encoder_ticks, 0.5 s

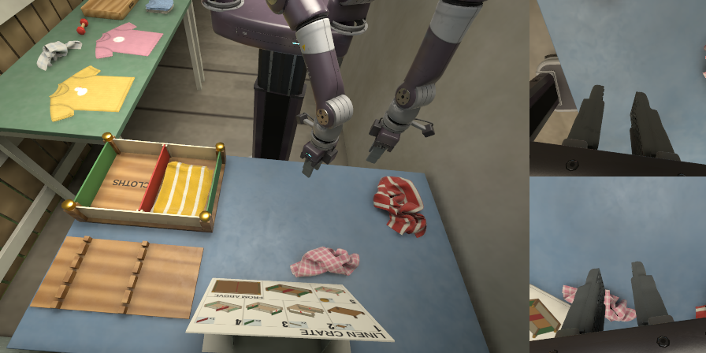R joints -46 69 18 49 0 45 -11, 421 189 1053, 0 -1 -100, -84 54 0, 30. L joints 34 31 44 96 0 9 -136, 331 368 1074, 0 0 -100, 98 -21 0, 30. Torso joints 992. Base. Camera 879 113 1644, -55 -7 -83, -23 97 6
1520,2831,2253,2604,2045,2556,1923,30,2429,2399,2546,3142,2053,2149,498,30,992,0,0,2048

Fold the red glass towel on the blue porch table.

1522,2823,2258,2612,2047,2550,1921,30,2426,2395,2548,3147,2048,2146,506,30,992,-4,116,2061
